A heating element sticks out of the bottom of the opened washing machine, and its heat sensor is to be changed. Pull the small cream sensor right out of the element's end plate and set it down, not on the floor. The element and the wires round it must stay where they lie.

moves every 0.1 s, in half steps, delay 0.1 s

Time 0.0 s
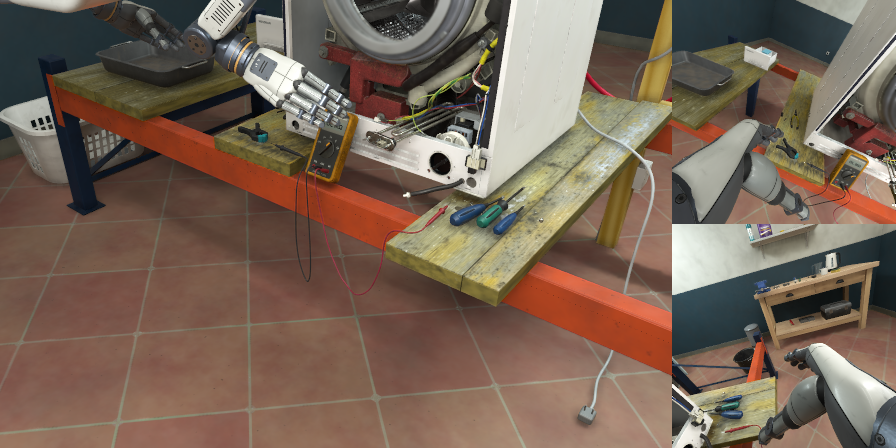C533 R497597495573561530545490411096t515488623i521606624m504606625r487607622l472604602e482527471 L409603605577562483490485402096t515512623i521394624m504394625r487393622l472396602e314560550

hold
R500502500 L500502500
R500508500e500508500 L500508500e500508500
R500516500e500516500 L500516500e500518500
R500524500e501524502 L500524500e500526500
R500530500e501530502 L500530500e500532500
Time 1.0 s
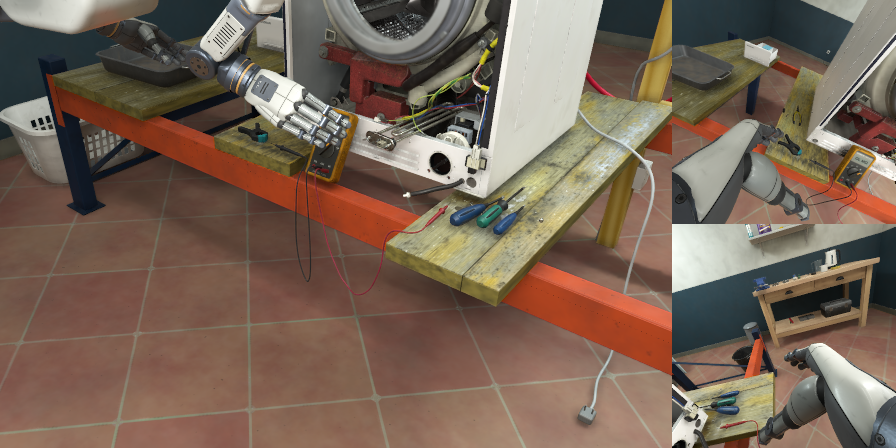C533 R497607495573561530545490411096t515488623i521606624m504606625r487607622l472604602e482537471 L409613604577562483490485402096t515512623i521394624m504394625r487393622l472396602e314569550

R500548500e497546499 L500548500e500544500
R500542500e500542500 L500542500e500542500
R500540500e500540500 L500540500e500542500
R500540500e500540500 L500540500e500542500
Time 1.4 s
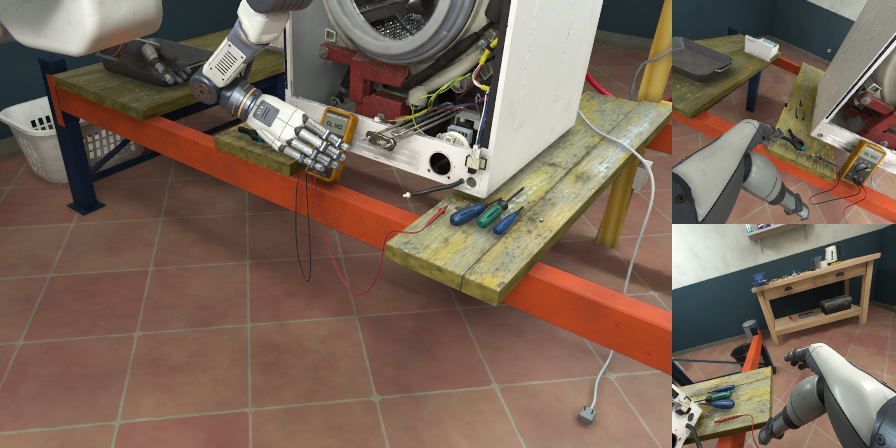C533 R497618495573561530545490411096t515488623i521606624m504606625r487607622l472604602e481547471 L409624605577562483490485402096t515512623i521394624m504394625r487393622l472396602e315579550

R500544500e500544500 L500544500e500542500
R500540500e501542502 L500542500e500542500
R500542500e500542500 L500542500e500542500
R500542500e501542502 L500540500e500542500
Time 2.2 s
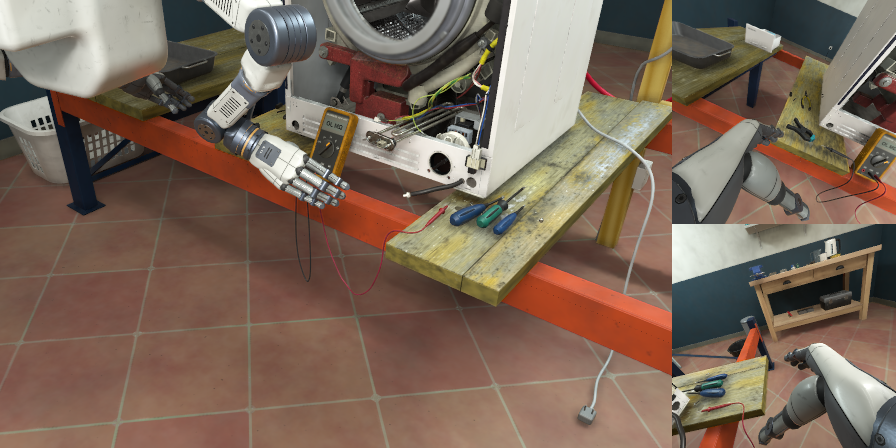C533 R497636495573561530545490411096t515488623i521606624m504606625r487607622l472604602e481565471 L409642605577562483490485402096t515512623i521394624m504394625r487393622l472396602e315597550

R500540500e501540502 L500540500e500540500
R500538500e501538502 L500540500e500540500
R500540500e500540500 L500542500e500540500
R500542500e500542500 L500542500e500542500
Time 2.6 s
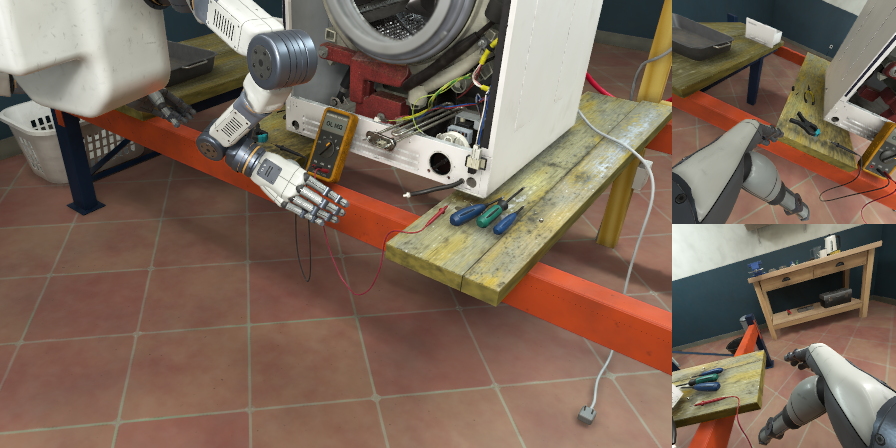C533 R497646495573561530545490411096t515488623i521606624m504606625r487607622l472604602e481576471 L409652605577562483490485402096t515512623i521394624m504394625r487393622l472396602e315608550

R500542500e500542500 L500540500e500542500
R500540500e500542500 L500540500e500542500
R500542500e500542500 L500542500e500542500
R500540500e500540500 L500540500e500540500
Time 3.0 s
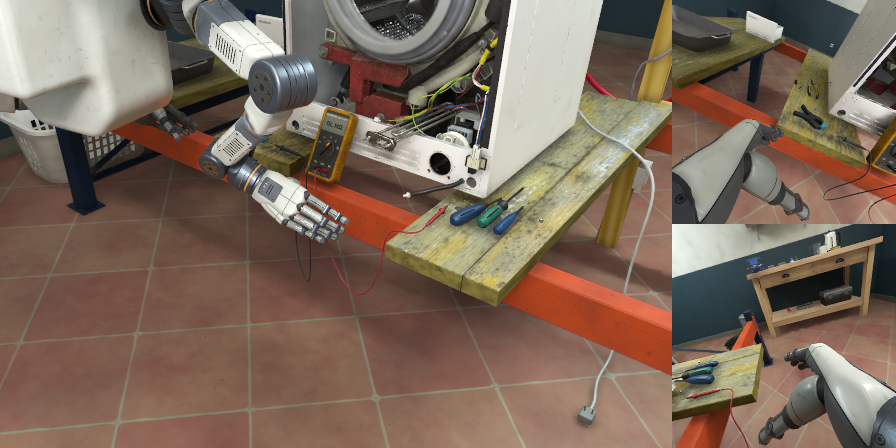C533 R497654495573561530545490411096t515488623i521606624m504606625r487607622l472604602e481583471 L409660605577562483490485402096t515512623i521394624m504394625r487393622l472396602e315615550

R500542500e500542500 L500542500e500540500
R500540500e500540500 L500540500e500540500
R500538500e500538500 L500538500e500540500
R500540500e500540500 L500540500e500542500
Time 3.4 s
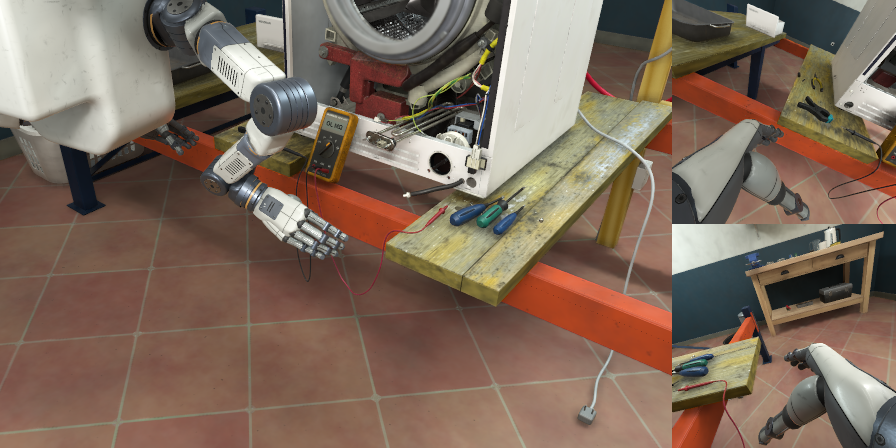C533 R497663495573561530545490411096t515488623i521606624m504606625r487607622l472604602e481592471 L409668605577562483490485402096t515512623i521394624m504394625r487393622l472396602e315624550

R500542500e500542500 L500542500e500542500
R500542500e501542502 L500542500e500542500
R500536500e504538502 L500538500e500540500
R500530500e506534503 L500530500e497538499
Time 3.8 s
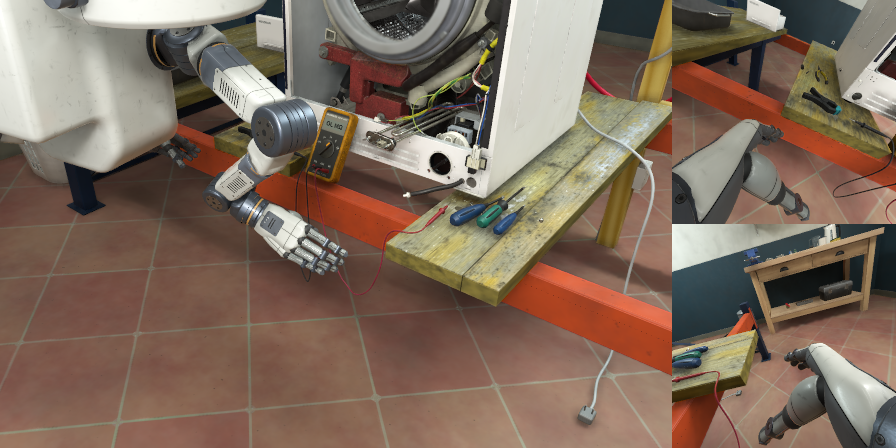C533 R497672495573561530545490411096t515488623i521606624m504606625r487607622l472604602e481601471 L409677605577562483490485402096t515512623i521394624m504394625r487393622l472396602e315633550

R500522500e506526503 L500522500e497530499
R500516500e503516501 L498516501e500518500
R500508500 Le500508500
hold
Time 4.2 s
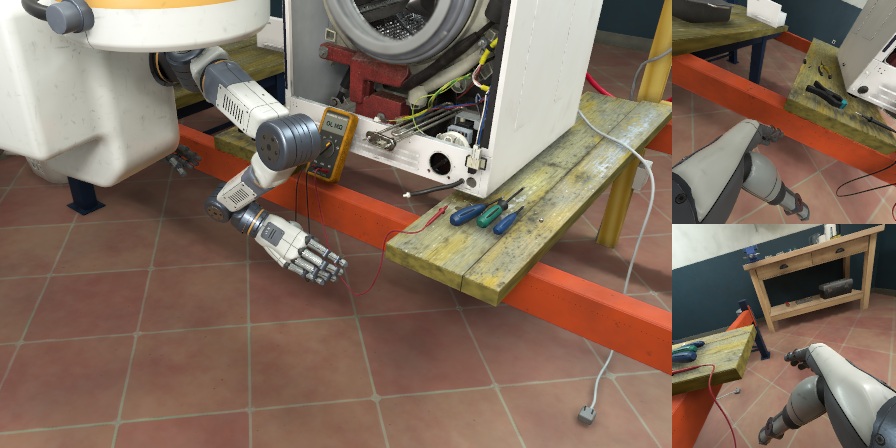C533 R497677495573561530545490411096t515488623i521606624m504606625r487607622l472604602e483607471 L409683605577562483490485402096t515512623i521394624m504394625r487393622l472396602e314640550

hold
hold
Lt502499500i500498499
Lt527482502i501494497m500494499r500498500
Lt554452492i503477487m500480496r499489496l498497498
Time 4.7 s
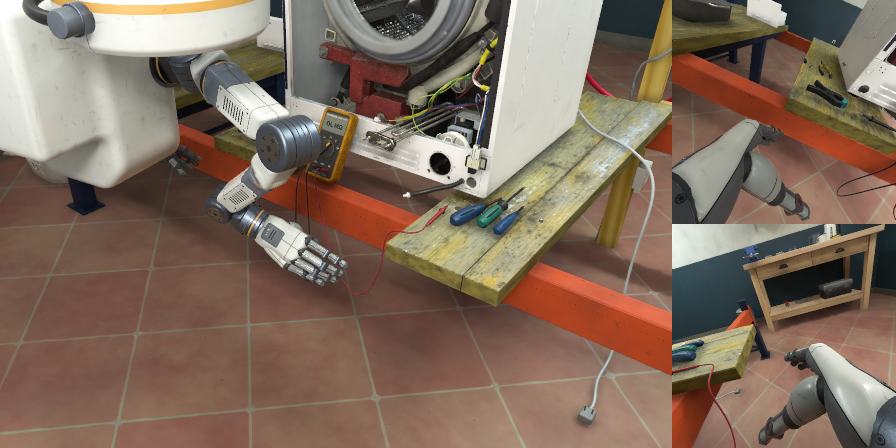C533 R497677495573561530545490411096t515488623i521606624m504606625r487607622l472604602e483607471 L409683605577562483490485402096t523508624i521394624m504392625r487392622l472396602e314640550

Lt556425473i505467479m500466488r497476488l495493495
Lt524412456i505467475m500467484r496472483l491486489
Lt488429459i503479481m501479486l490484486
Li501493492m501490491r498490492l493489489
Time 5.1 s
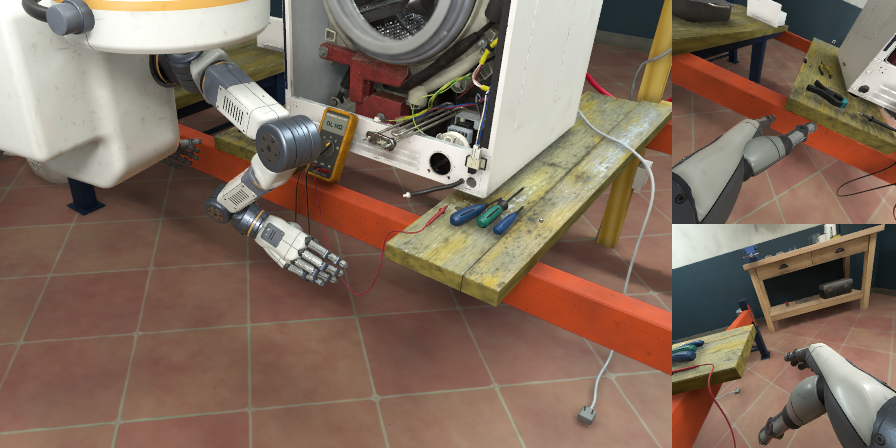C533 R497677495573561530545490411096t515488623i521606624m504606625r487607622l472604602e483607471 L409683605577562483490485402042t574413584i526358599m504354610r484364606l464383593e314640550

Lt484485492i500500499m500494495r499495495l497496495
Lt494500503i501507507m500514510r500502502l499500499
Lt494509512i502515514m500564521r502542519l501515510
Lt487516516i503521517m501603490r506590502l509556512
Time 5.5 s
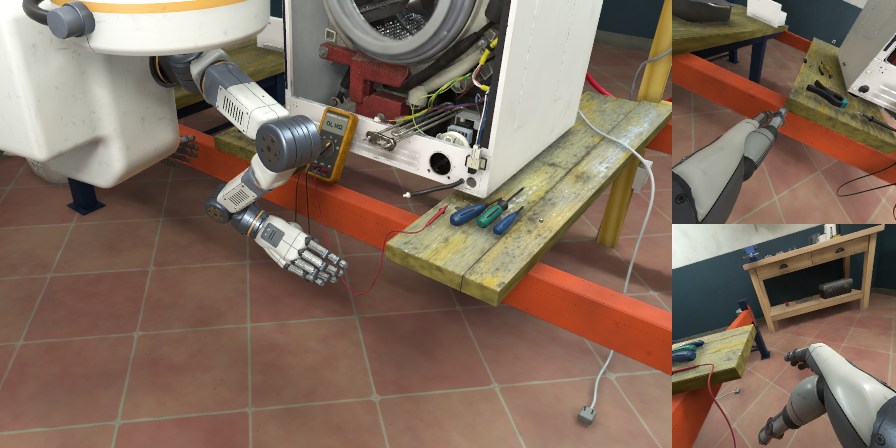C533 R497677495573561530545490411096t515488623i521606624m504606625r487607622l472604602e483607471 L409683605577562483490485402024t557400579i527361602m504360614r483363605l461383592e314640550

Lt479517512i502522515m501587447r507594457l516579482
Lt480513507r504555439l513560456
Lt488506501i499511505r501513456l510523454
Lt496504500r500499485
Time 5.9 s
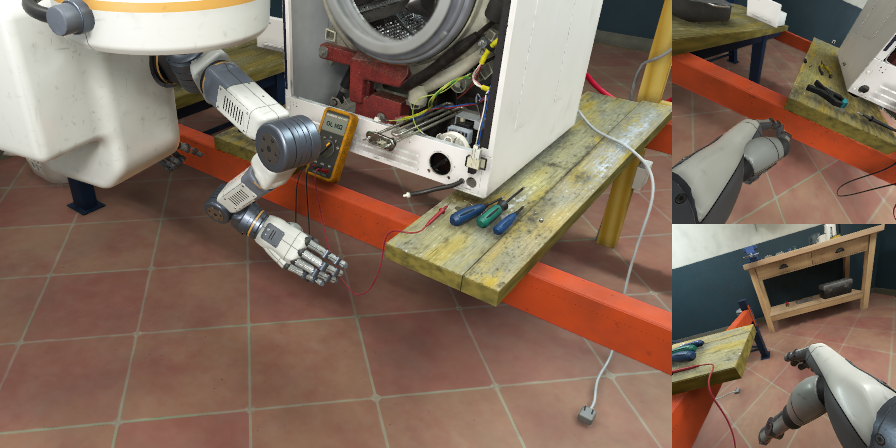C533 R497677495573561530545490411096t515488623i521606624m504606625r487607622l472604602e483607471 L409683605577562483490485402000t533419594i529387620m506461570r490463563l477464562e314640550

Lt500503501m500499494r500499496
hold
Ri498500500m500487500r500495501 Lt500502501l500499499
Ri496500500m500461491r500472499l501485506 Lt500501500
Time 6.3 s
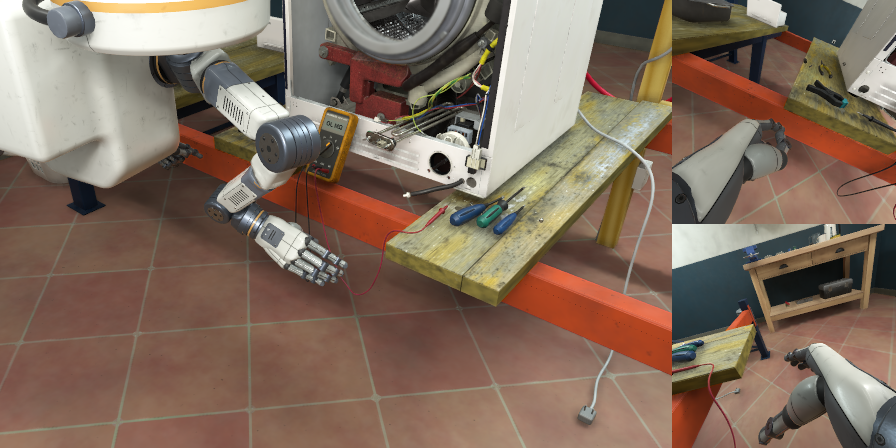C533 R497677495573561530545490411096t515488623i521606624m504606625r487607622l472604602e483607471 L409683605577562483490485402000t533421595i529390621m506460564r490462559l478463555e314640550

Ri495500500m501444468r501440477l505454502
Rm502455454r502442452l507437477
Ri498500500m502478461r505468448l506454454
Rr502494469l504483458
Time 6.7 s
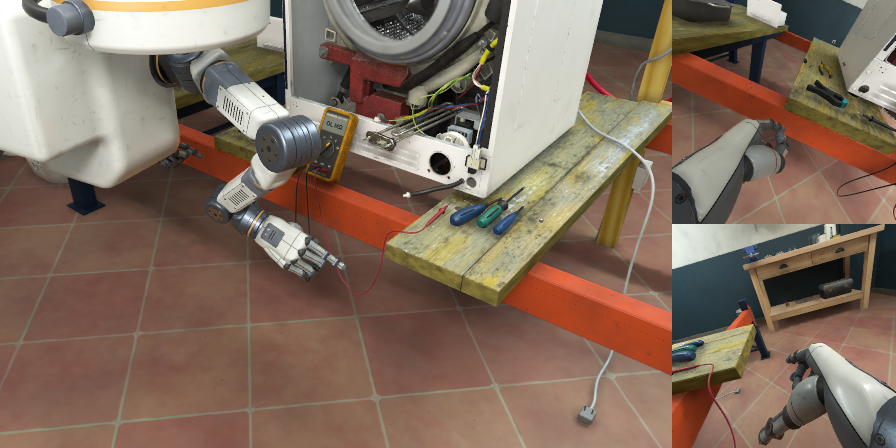C533 R497677495573561530545490411072t515488623i516604624m505546587r490542587l477545593e483607471 L409683605577562483490485402000t533422594i529390621m506460564r490462559l478462555e314640550

Rr500500489l501499481
Rm500500498l500501494
Rr500500498l501500498 Le495498508
Rr500500499 Le484492528
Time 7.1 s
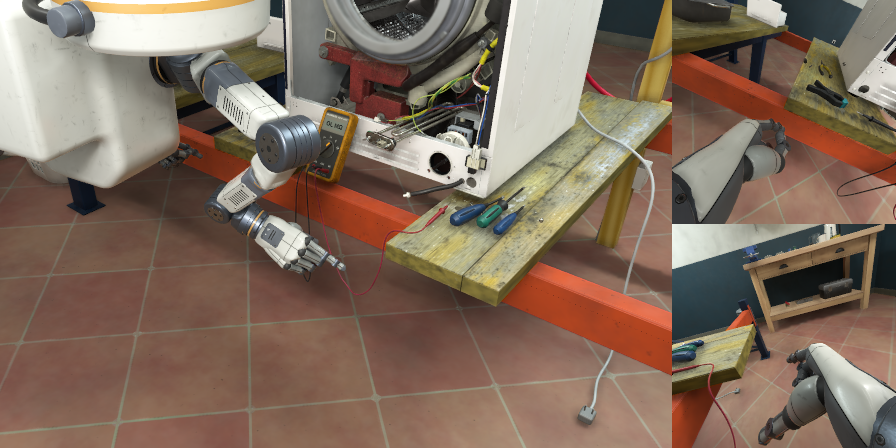C533 R497677495573561530545490411072t515488623i515605624m506544575r490540567l478538561e483607471 L409683605577562483490484402000t533422594i529390621m506460564r490462559l478462555e314640550

Rl500500499 Le475488545
Le477486551
Le479484552
Le482484552
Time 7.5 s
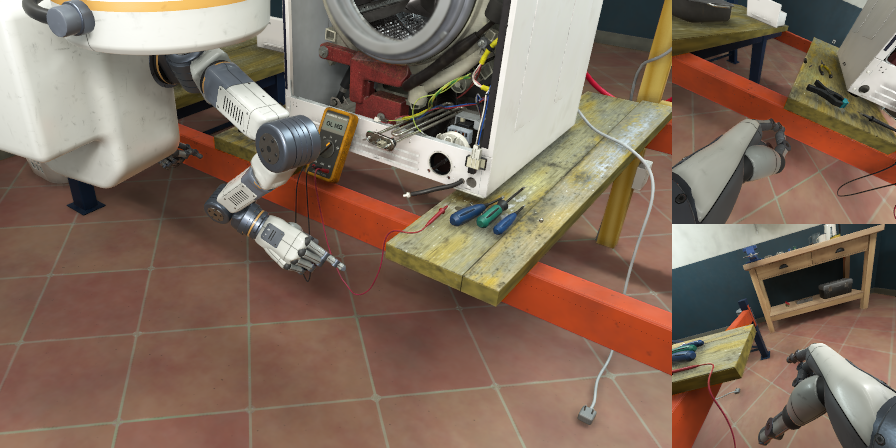C533 R497677495573561530545490411072t515488623i515606624m506544575r490540566l478539560e483607471 L409683605577562483490485402000t533422594i529390621m506460564r490462559l478462555e310638558

Le485484553
Le488482554
Le490482554
Le494480557
